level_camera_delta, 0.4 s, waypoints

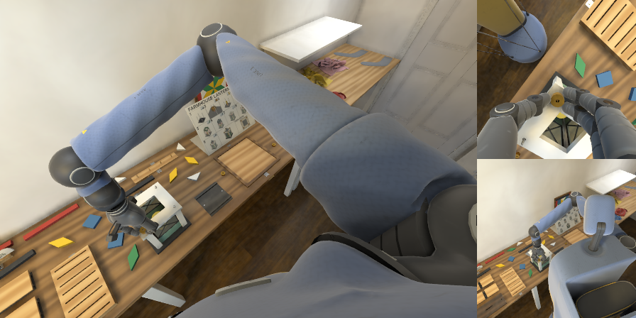R -338 698 255, 1 100 1, -98 0 18, 20, tips 0 -22 176, 15 20 177, -15 21 178. Base. Camera 907, 0 77 64, 100 0 0

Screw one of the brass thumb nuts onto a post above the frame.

R500500503500413500503t500498499i500502500m500502500 B500500500
